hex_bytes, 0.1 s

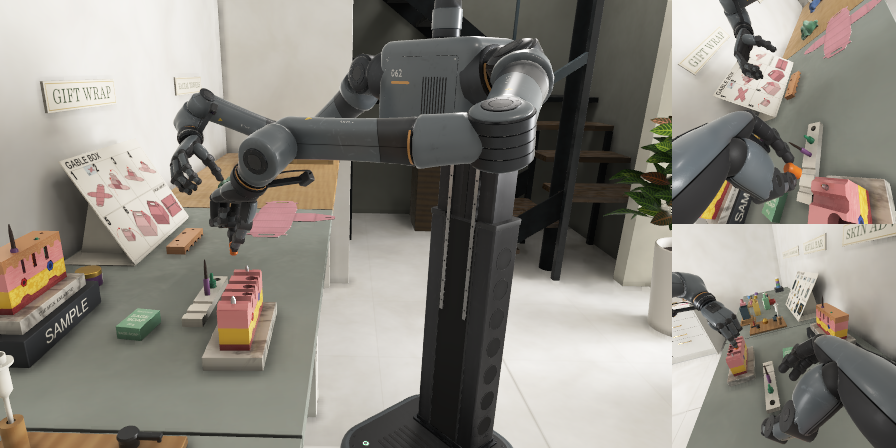R -310 247 1131, 62 69 -37, -51 0 -86, 61, tips 17 8 124, 27 85 125, 6 85 125, -16 86 121. L -193 305 852, -18 98 -1, 59 10 -80, 2, tips 16 -34 123, 25 -60 124, 6 -45 64, -14 -43 56. Base. Camera 471, 0 30 95, 100 -1 0

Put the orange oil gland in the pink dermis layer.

8008008008008008005E08008008008008008008008008008008008007D79167F581C80B86BFFF800800800800800800800800800800800800800800800
